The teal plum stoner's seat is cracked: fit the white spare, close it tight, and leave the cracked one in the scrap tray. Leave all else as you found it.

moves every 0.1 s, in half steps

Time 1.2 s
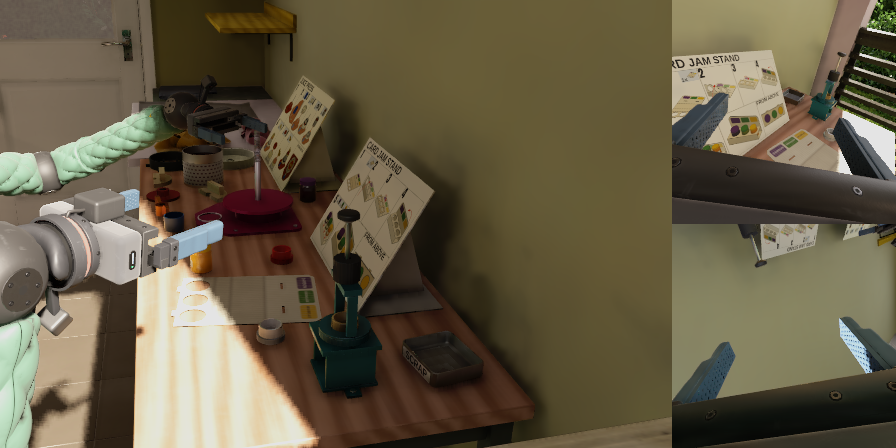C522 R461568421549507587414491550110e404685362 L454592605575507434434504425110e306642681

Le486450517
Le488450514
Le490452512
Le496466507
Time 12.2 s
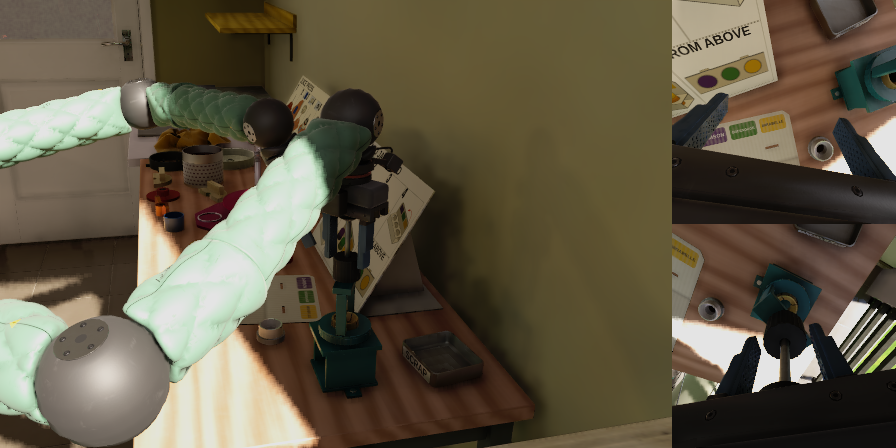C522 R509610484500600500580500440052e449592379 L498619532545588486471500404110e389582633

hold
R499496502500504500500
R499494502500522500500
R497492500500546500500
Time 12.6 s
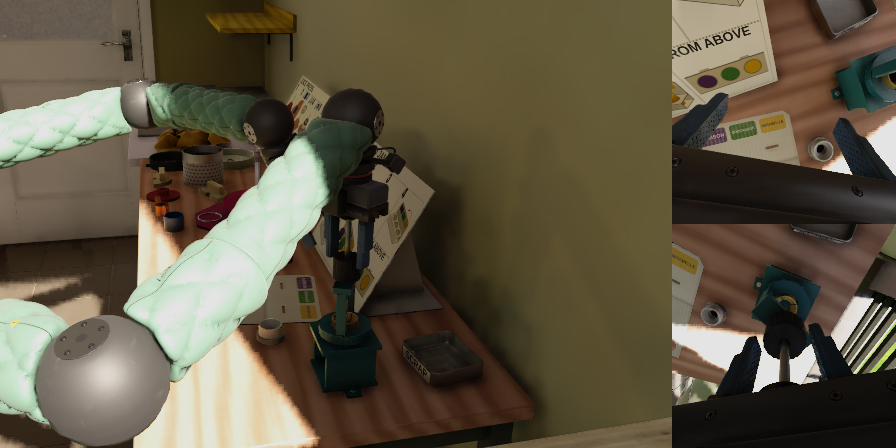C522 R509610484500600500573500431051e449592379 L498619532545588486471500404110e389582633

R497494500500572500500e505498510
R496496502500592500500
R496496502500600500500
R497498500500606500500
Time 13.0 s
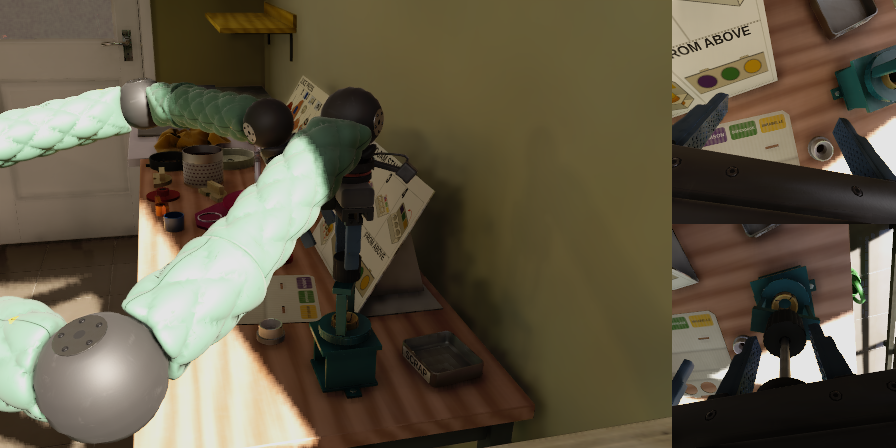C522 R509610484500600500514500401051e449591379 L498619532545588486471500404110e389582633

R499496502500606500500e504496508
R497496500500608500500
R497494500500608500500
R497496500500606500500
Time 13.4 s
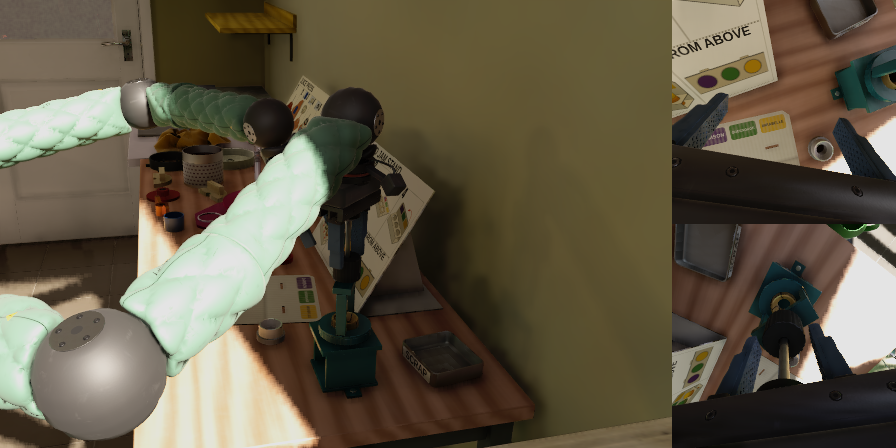C522 R509610484500600500439500421051e449590379 L498619532545588486471500404110e389582633

R496496502500608500500e505498510
R496496502500606500500
R497496500500608500500
R497498500500608500500e505500510
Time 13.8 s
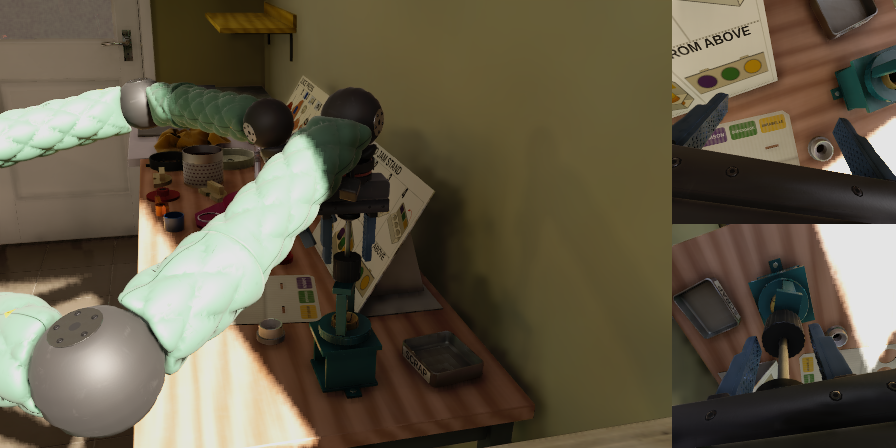C522 R509610484500600500401500488051e449589378 L498619532545588486471500404110e389582633

R499496502500606500500
R496494502500604500500
R496496502500606500500e504496508
R497496500500608500500
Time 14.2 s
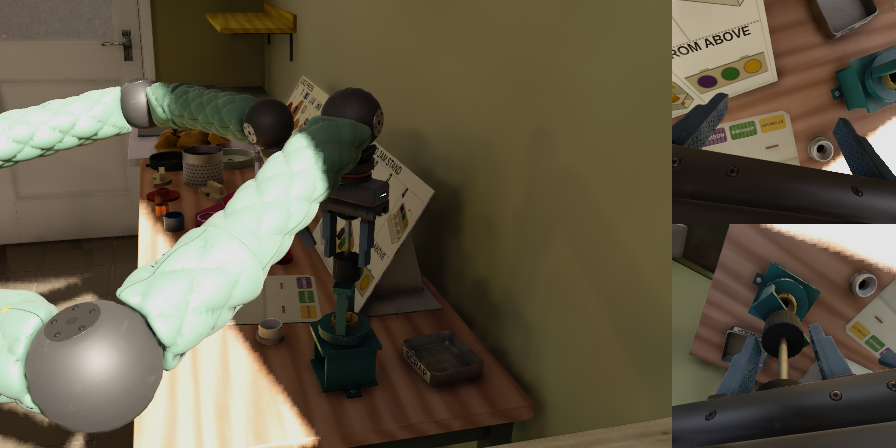C522 R509610484500600500422500562051e448587378 L498619532545588486471500404110e389582633

R497496500500608500500
R496496502500606500500
R497496503500606500500e504494508
R499496502500606500500
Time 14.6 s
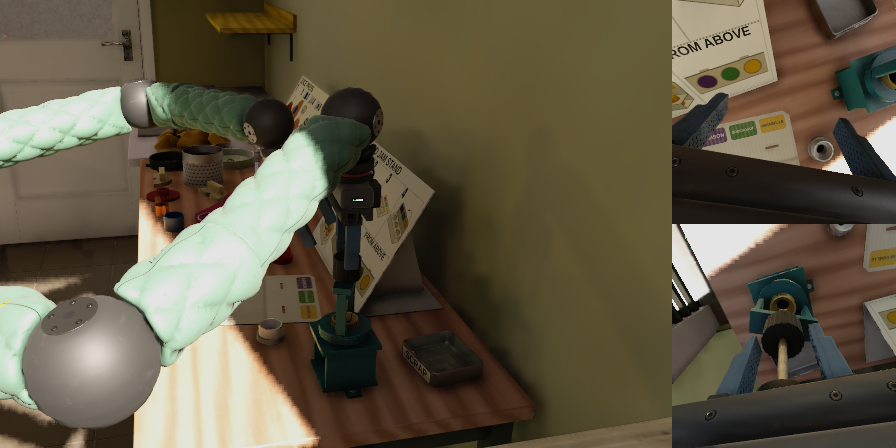C522 R509610484500600501489499599051e448586378 L498619532545588486471500404110e389582633

R497496500500608500500
R497496500500606500500
R497496500500606500500
R497496500499606502500e505492512
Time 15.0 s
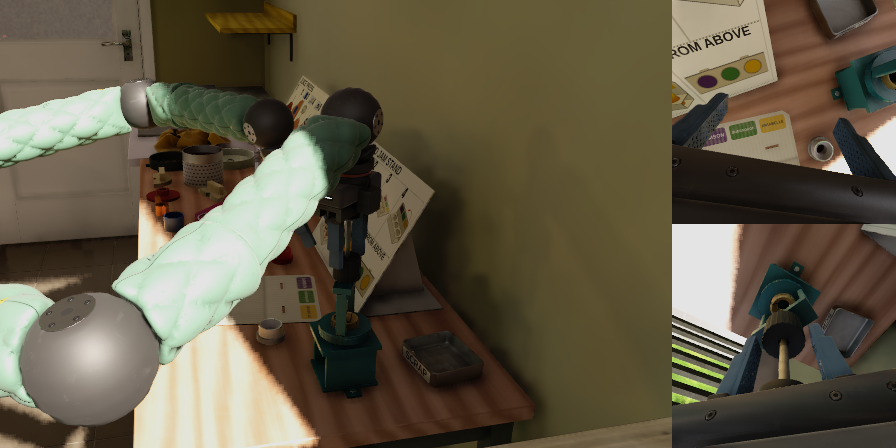C522 R509610484500600500563500577051e448585377 L498619532545588486471500404110e389582633

R496496502499606502500
R496496502500606500500
R496496502500602500500
R497496500500592500500
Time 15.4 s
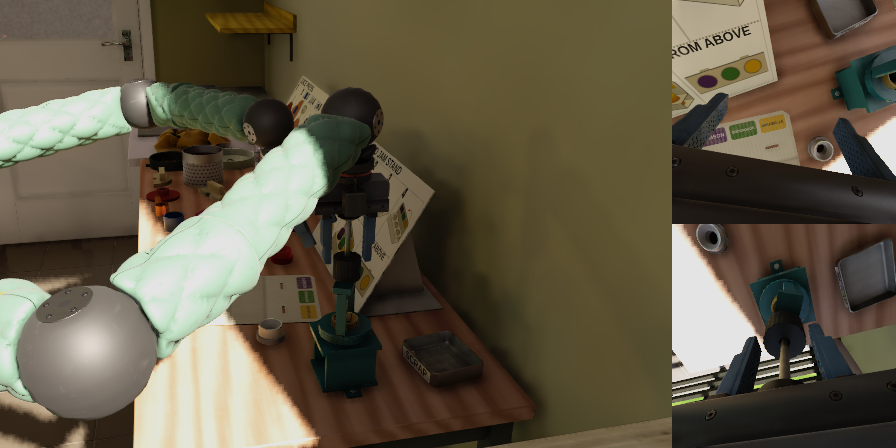C522 R509610484500600500599500513051e447583377 L498619532545588486471500404110e389582633

R499496502500572500500
R499498502500550500500e504496508
R496498502500530500500
R496498502500516500500
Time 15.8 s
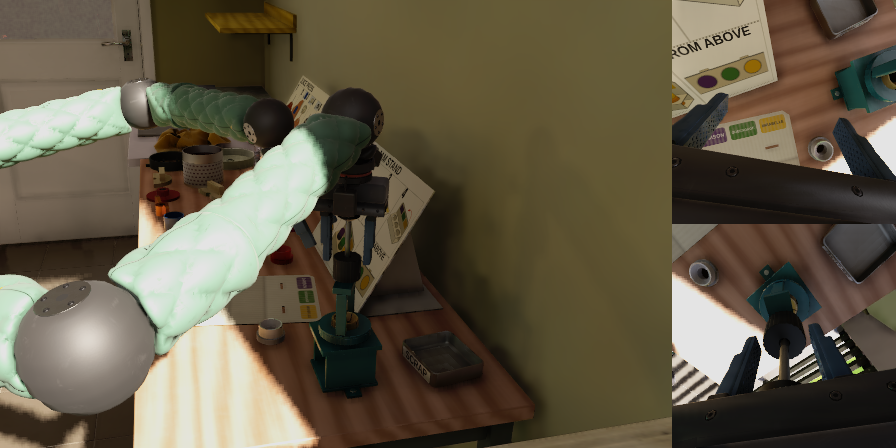C522 R509610484500600500598500480051e447582377 L498619532545588486471500404110e389582633

hold
hold
R497496500500500500460
R497496500498500499460
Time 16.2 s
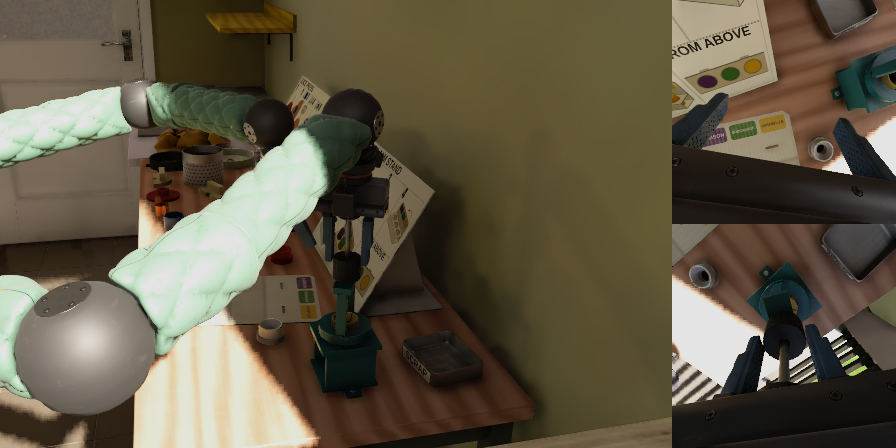C522 R509610484500600500598500479042e447582377 L498619532545588486471500404110e389582633

R497496500498500499460
R497496500500500500490
R496496502500500500490
R496496502500500500490
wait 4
R497496500500478500500
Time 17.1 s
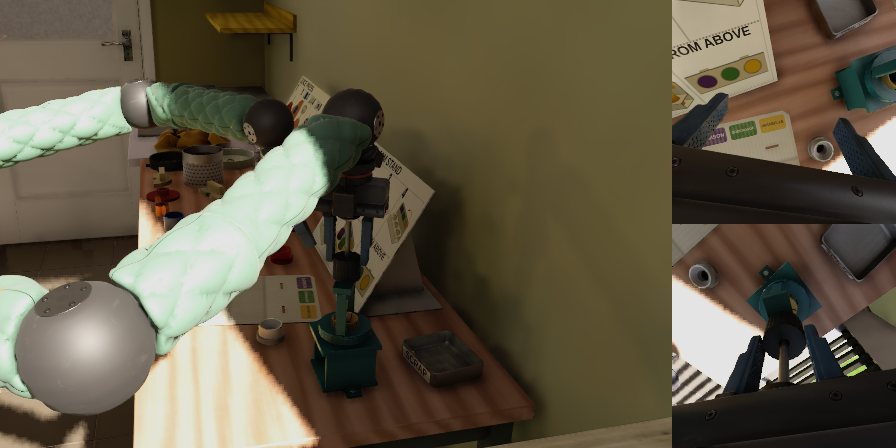C522 R509610484500600500598500480042e447582377 L498619532545588486471500404110e389582633

R497496500500452500500
R496496499501428498500
R496496499501410498500
R497496500501400498500e508508512
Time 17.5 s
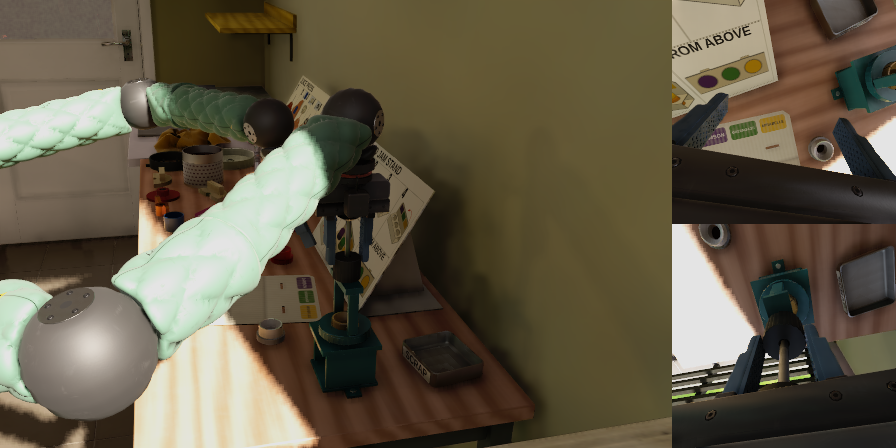C522 R509610484500600500593500536042e447584377 L498619532545588486471500404110e389582633

R497494500501396498500
R497494500501392498500
R497494500501394498500
R497494500501392498500e508508512
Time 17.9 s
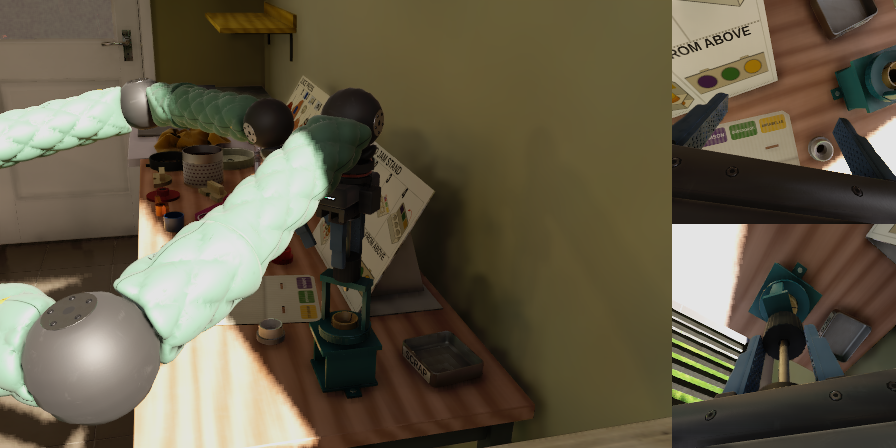C522 R509610484500600500540500592042e448585378 L498619532545588486471500404110e389582633

R497494500501394498500
R497494500501394498500
R497494500501396498500
R497494500501394498500e507506511
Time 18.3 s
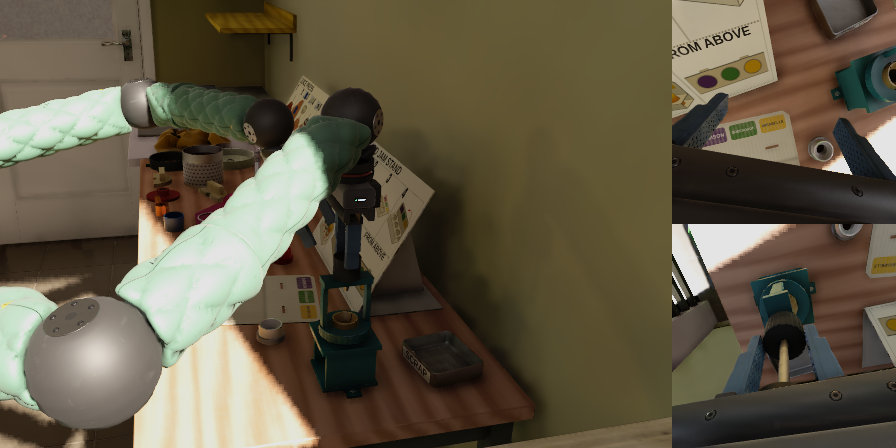C522 R509610484500600499464500593042e448586378 L498619532545588486471500404110e389582633

R496494502501394498500
R496492502501394498500
R497492503500394500500
R496492502500394500500
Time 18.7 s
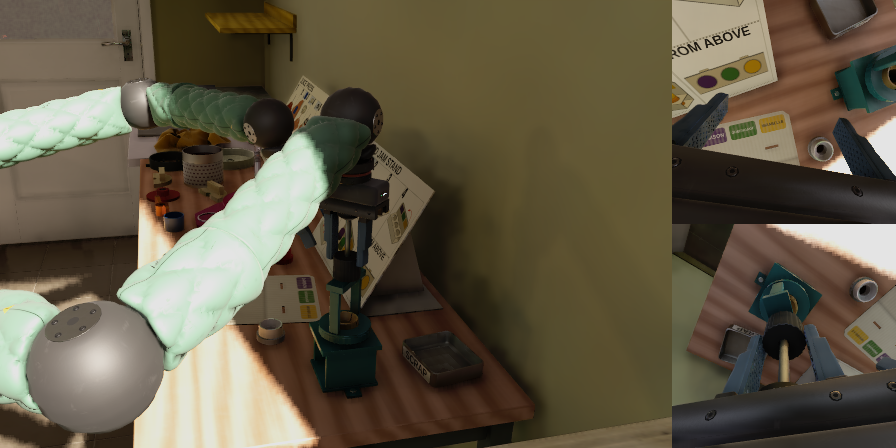C522 R509610484500600500409500541042e448587378 L498619532545588486471500404110e389582633

R496492502502394501500e507508511
R496492502500392500500e507506511
R496492502500392500500e507508511
R496492502500394500500e508512512
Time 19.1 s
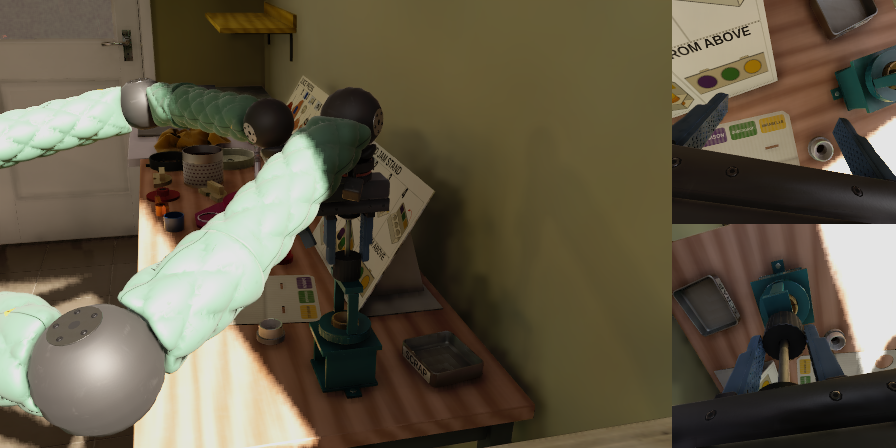C522 R509610484500600500407500464042e448588378 L498619532545588486471500404110e389582633

R496492502500394500500e507508511
R495492503500394500500
R495492503500392500500
R495490503500392500500
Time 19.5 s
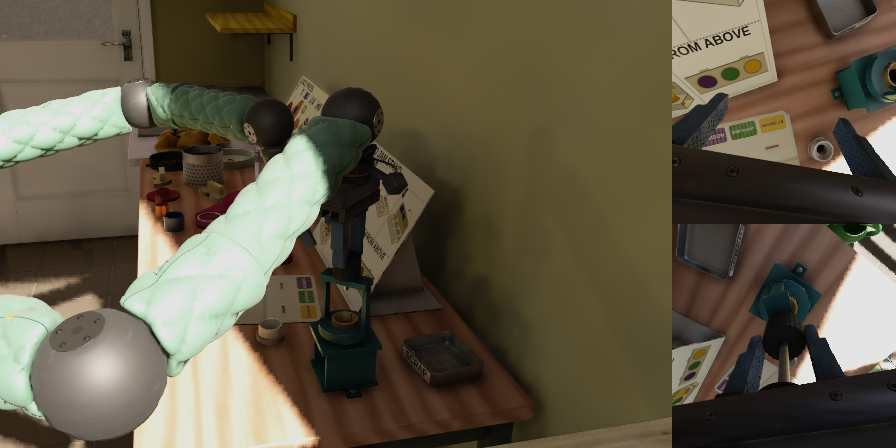C522 R509610484500600500459500409042e449590378 L498619532545588486471500404110e389582633

R493490502500394500500
R493490502500392500500e504492508
R494490500500396500500e499474504
R494490500500400500500e502488507
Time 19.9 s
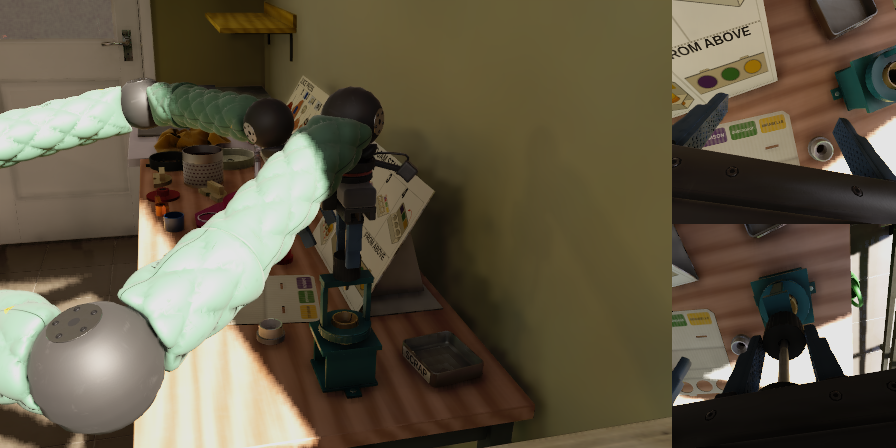C522 R509610484500600500535500406042e448587378 L498619532545588486471500404110e389581633

R494490500500410500500e508504515
R494490500500428500500e507506511
R494490500500448500500
R494488500500470500500
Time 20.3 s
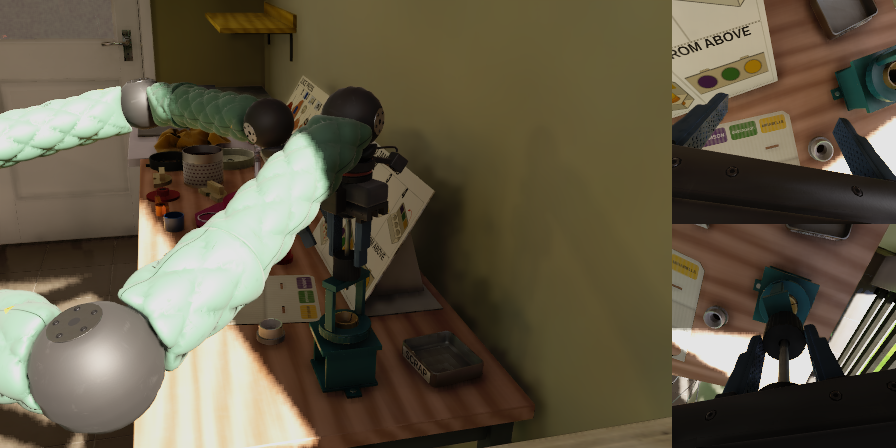C522 R509610484500600500574500433042e448588378 L498619532545588486471500404110e389581633

R494486500500484500500
R494486500500492500500
R494484500500494500500
hold
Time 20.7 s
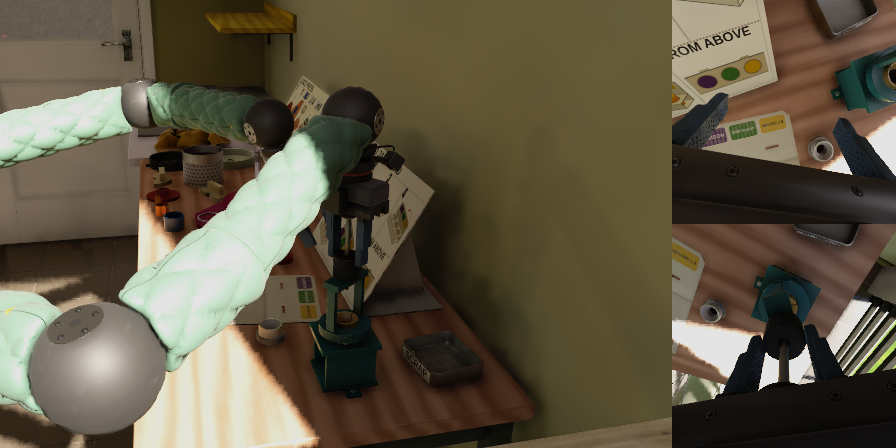C522 R509610484500600500579500438042e448588378 L498619532545588486471500404110e389581633

hold
R494490500
R494494500500500500510
R494496500500500500509
hold
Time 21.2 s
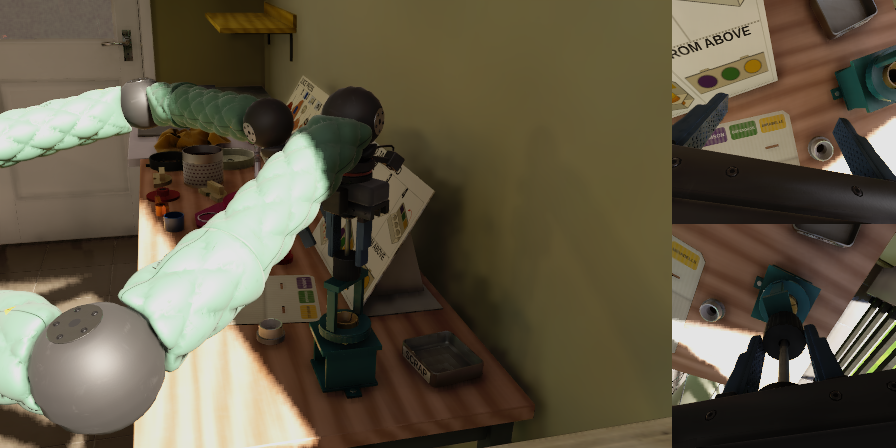C522 R509609484500600500579500439050e448588378 L498619532545588486471500404110e389581633

hold
R497496500500506500500
R500496500500524500500
R499494502500548500500
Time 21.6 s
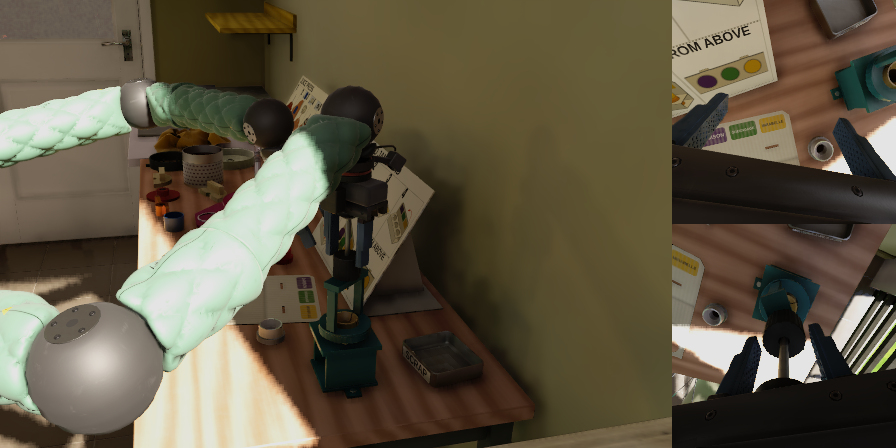C522 R509609484500600500571500430051e448588378 L498619532545588486471500404110e389582633

R496494502500576500500
R496494502500596500500e504496508
R497496500500606500500
R497496500500612500500
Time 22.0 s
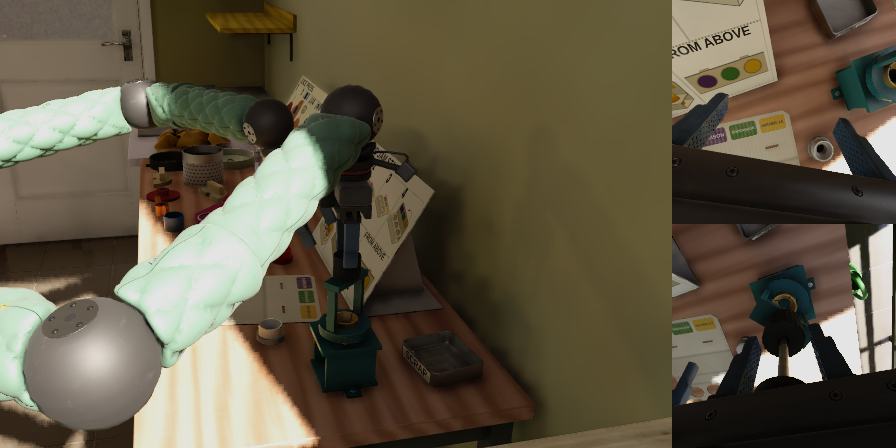C522 R509609484500600500508500400051e448587378 L498619532545588486471500404110e389582633

R499498502500612500500
R499496502500614500500e504494508
R496496502500612500500
R496494502500612500500
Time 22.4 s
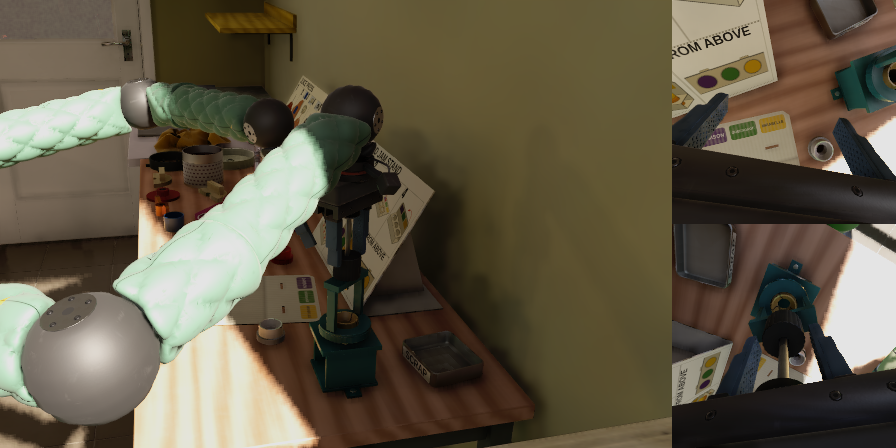C522 R509609484500600500431500427051e448585378 L498619532545588486471500404110e389582633

R497496500500612500500
R497496500500614500500e504494508
R497496500500614500500
R496494502500612500500
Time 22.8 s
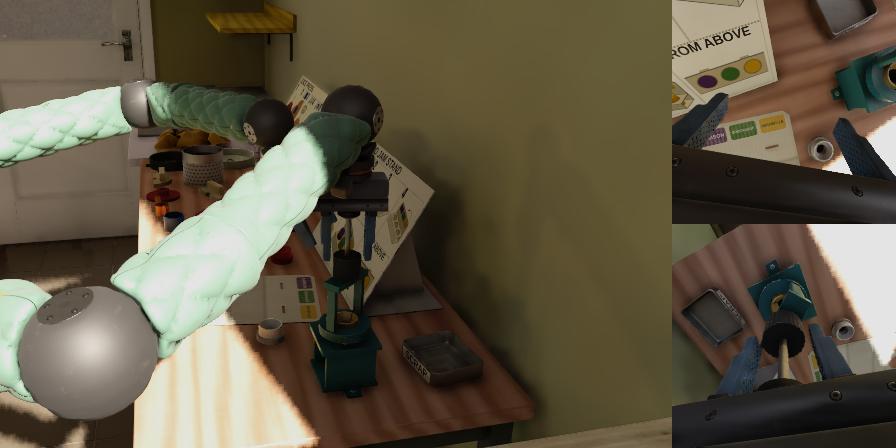C522 R509609484500600500400500502051e447584378 L498619532545588486471500404110e389582633

R496496502500612500500
R497496500500614500500e504496508
R497496500500614500500
R497496500500610500500
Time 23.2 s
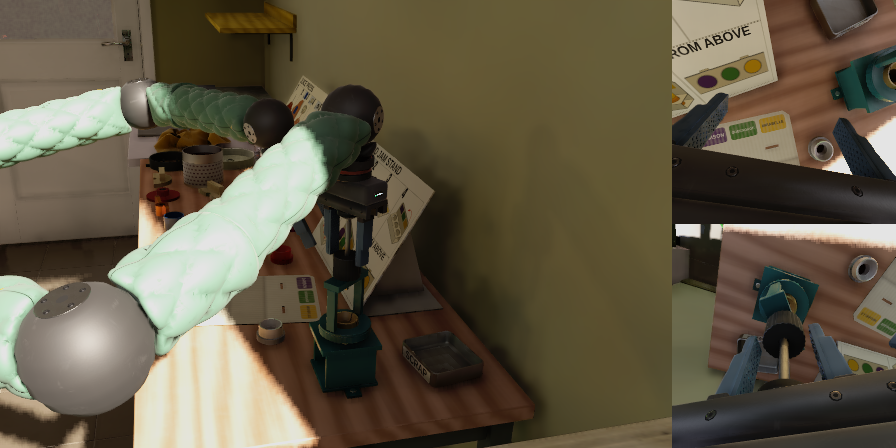C522 R509609484500600500434500575051e447582377 L498619532545588486471500404110e389582633

R497498503500604500500e504496508
R497496503500598500500
R497496500500574500500
R497498500500554500500
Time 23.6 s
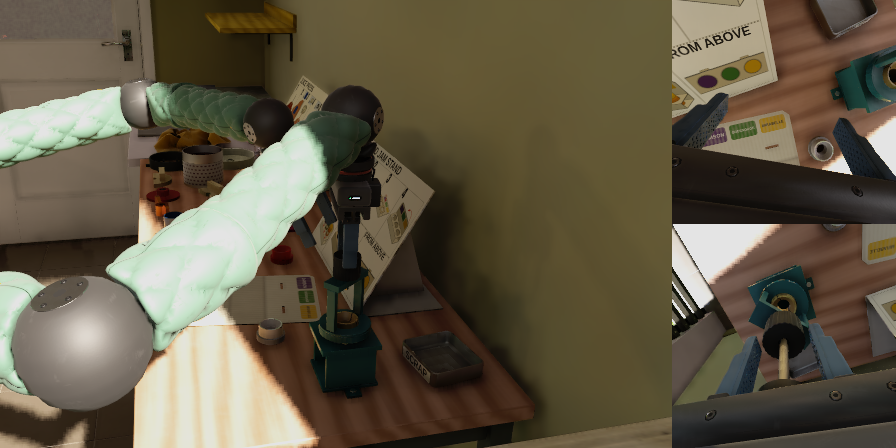C522 R509609484500600500492500600051e447581377 L498619532545588486471500404110e389582633

R497498500498532499500
R496498502498516499500
R496496502500506500500
hold
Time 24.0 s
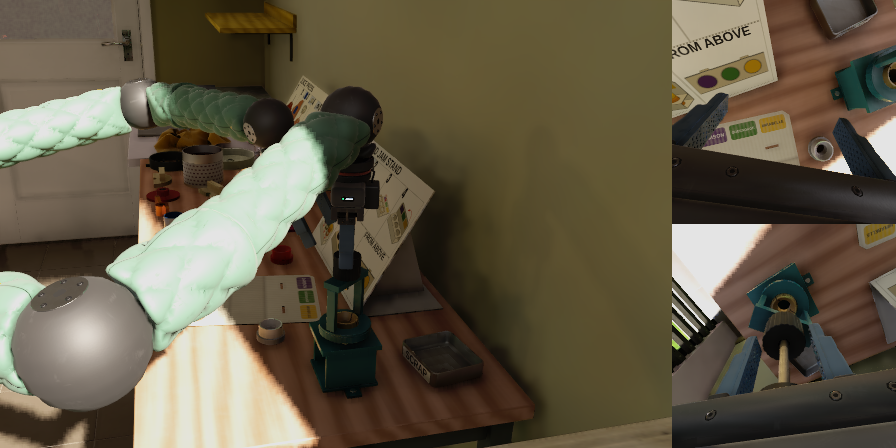C522 R509609484500600500503500600051e447581377 L498619532545588486471500404110e389582633

hold
R497496500500500500460
R499496502500500500460
R499496502500500500460
R497498500500500500460
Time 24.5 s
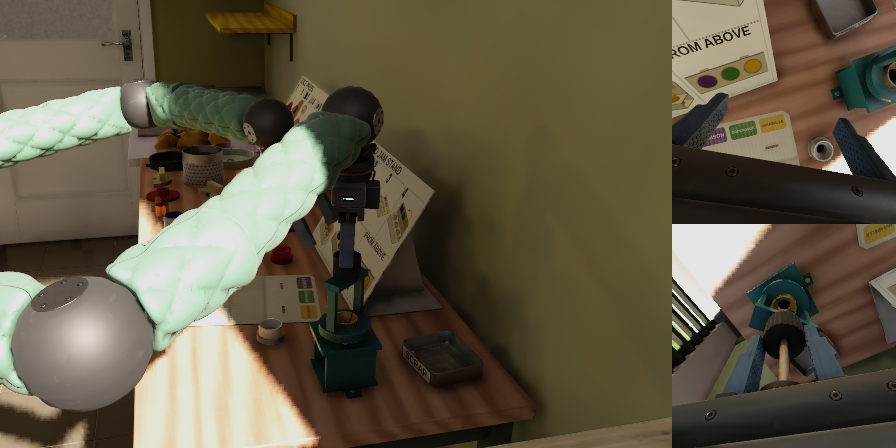C522 R509609484500600500503500600042e447581377 L498619532545588486471500404110e389582633

R497498500500500500490
R497496500500500500490
R497496500500500500490
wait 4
R497496500500476500500
R497496500500450500500e507504511
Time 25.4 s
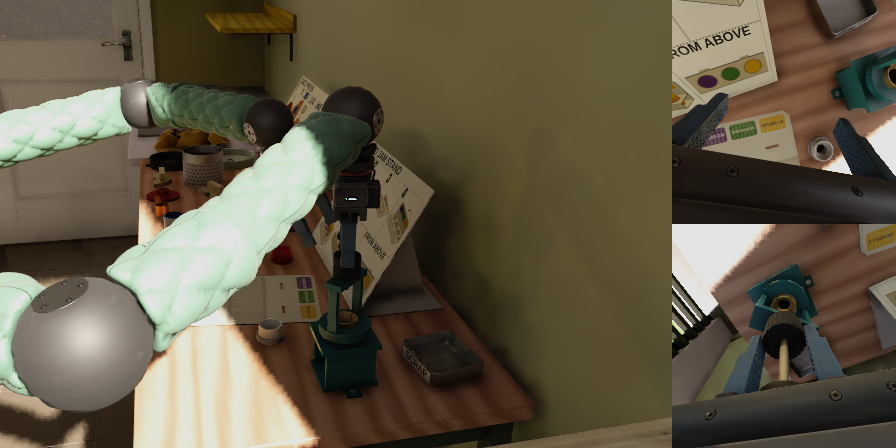C522 R509609484500600500492500600042e447581377 L498619532545588486471500404110e389582633

R497496500500424500500
R499496502500404500500
R499496502500394500500e508510512
R497494503501390498500
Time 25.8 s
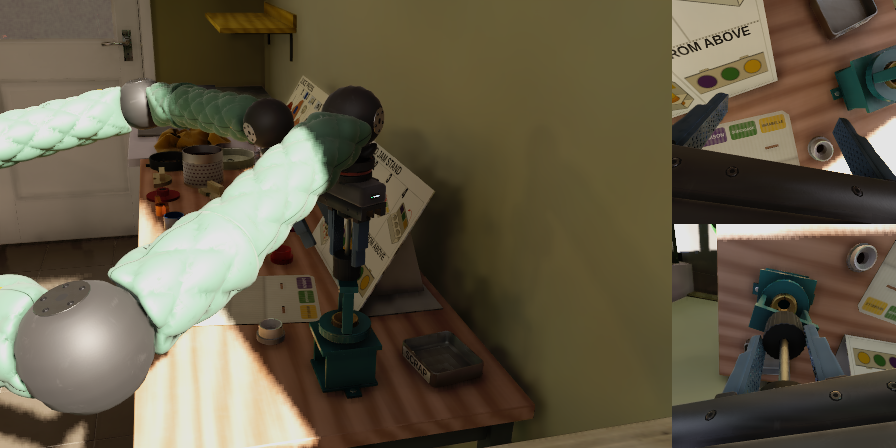C522 R509609484500600500429500570042e447582377 L498619532545588486471500404110e389582633

R497494503501386498500
R496494502500388500500
R496494502500388500500e508508512
R496494502501390498500
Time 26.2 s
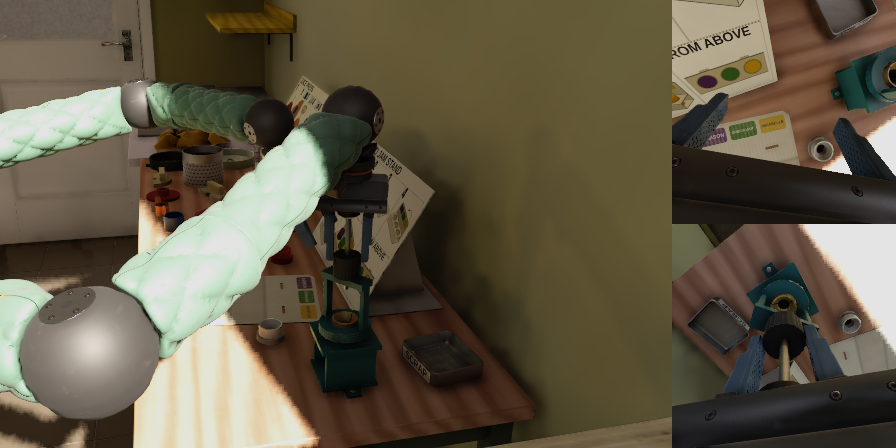C522 R509609484500600500400500495042e447584378 L498619532545588486471500404110e389582633

R496492502501388498500
R497492500500386500500e508510512
R499494502500388500500e507506511
R497494503500390500500
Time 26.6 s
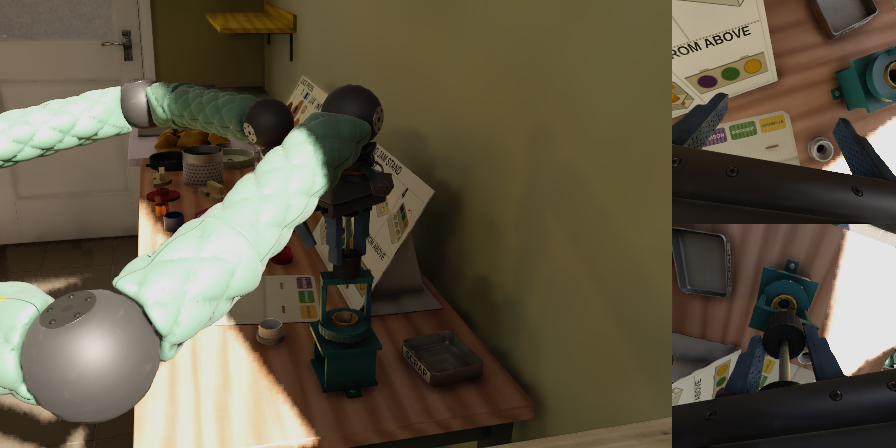C522 R509609484500600500436500423042e448584378 L498619532545588486471500404110e389582633

R496494502500388500500
R496492502500388500500
R497492500502388501500e508510512
R497494500500388500500e507506511
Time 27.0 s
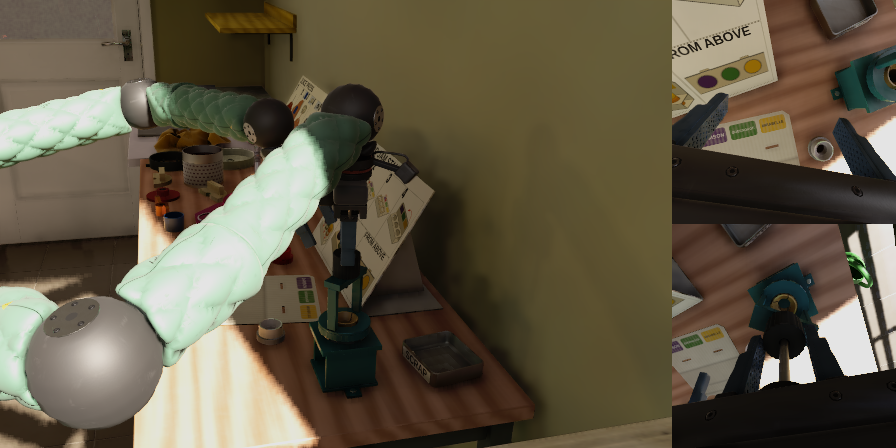C522 R509609484500600500514500401042e448586378 L498619532545588486471500404110e389582633

R497494500500394500500
R496494502500404500500
R496494502500426500500
R496494502500446500500
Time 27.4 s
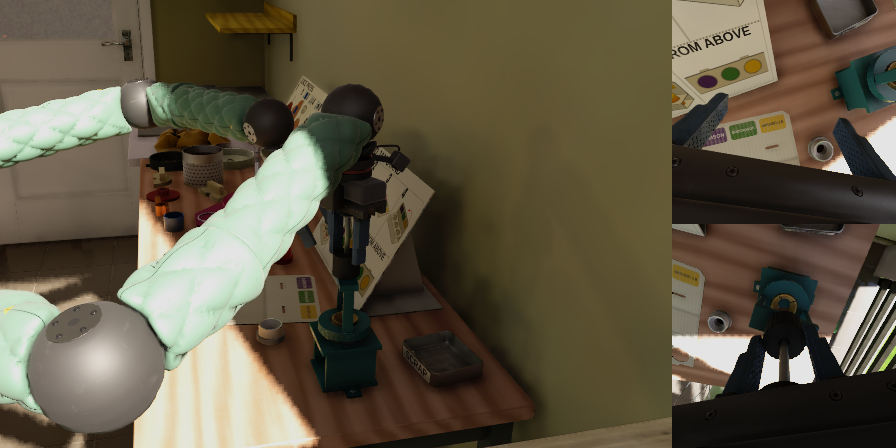C522 R509609484500600500570500428042e448588378 L498619532545588486471500404110e389582633

R496492502500468500500
R497490500500484500500
R497490500500492500500
R499490502500494500500
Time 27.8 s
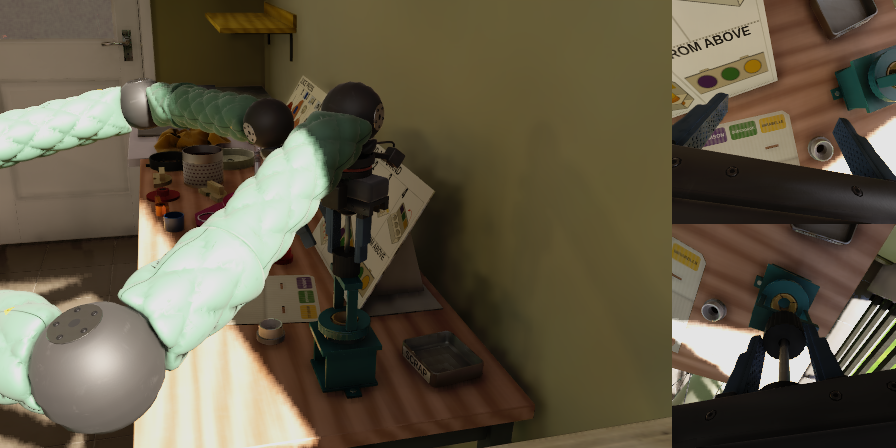C522 R509608484500600500578500437042e449588379 L498619532545588486471500404110e389582633

R497492503
hold
hold
hold
R497488500500496500500
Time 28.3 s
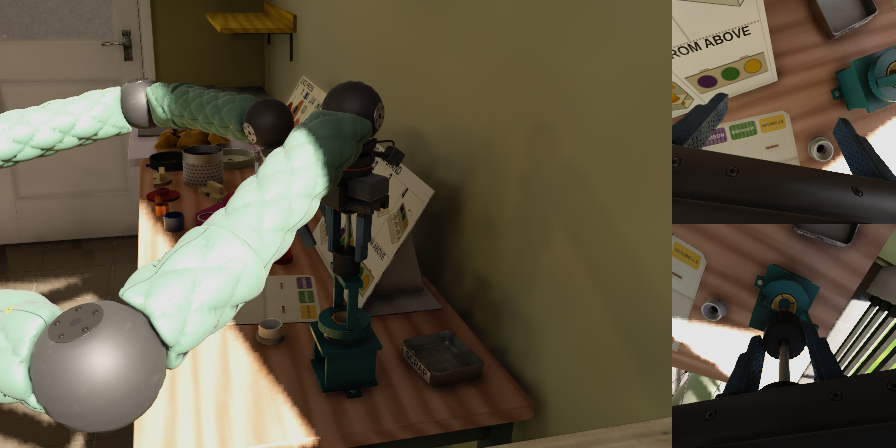C522 R509608484500600500579500438042e449588379 L498619532545588486471500404110e389582633

R497478500500494500500 L498496499
R494466500e504486511 L499496492
R490454497498498499500 L501496480500500500492
R480450483500504497500 L507494461
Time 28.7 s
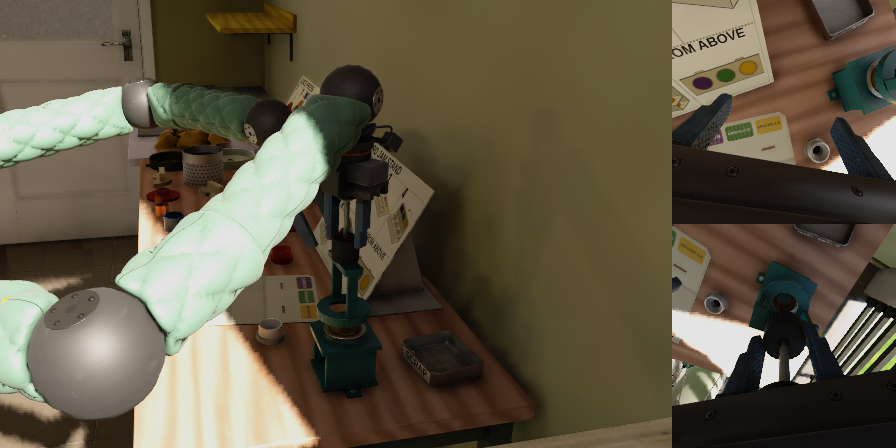C522 R508601483500600500580500440042e448585379 L499619529545588486471500404102e390581632

R466456469501510498500 L512494439501500498489
R446468449500518500500 L516494419
R429476435499522502500 L519494409500500500491
R422480429500522500500 L519494406
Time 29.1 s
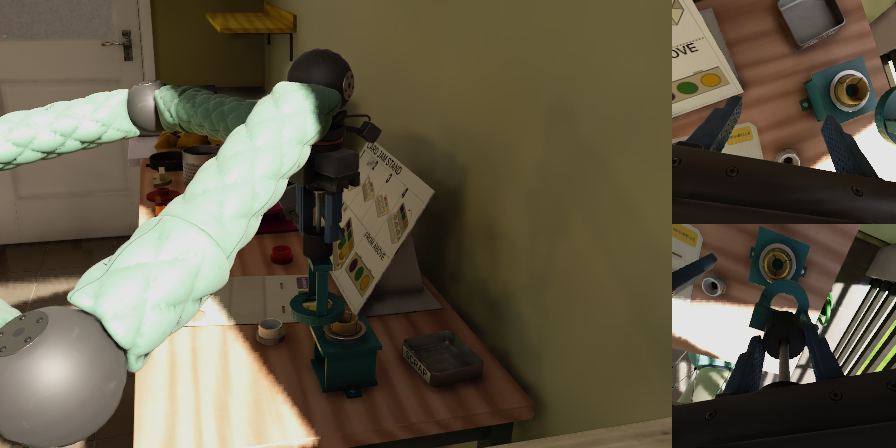C522 R496595471500600500571500430042e442584369 L504618511545589487471500404084e398580619

R417484428500520500500e451510428 L519494406498500499491
R417486428500518500500e449510431 L518500410
R417488428499520502500e447516432 L519508412500500497494
R425492434499518502500e449514439 L518516423
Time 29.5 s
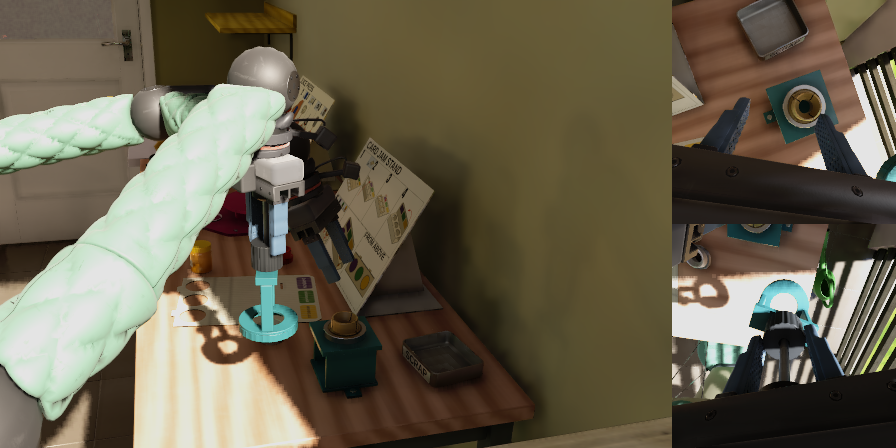C522 R479594456501600500561500420042e431586353 L508620492545588487471500404069e406580603

R436494443500516500500 L513518438
R454494461500512500500 L508512460500500500500
R470496477 L503506474
R484496491499502502500 L501502490
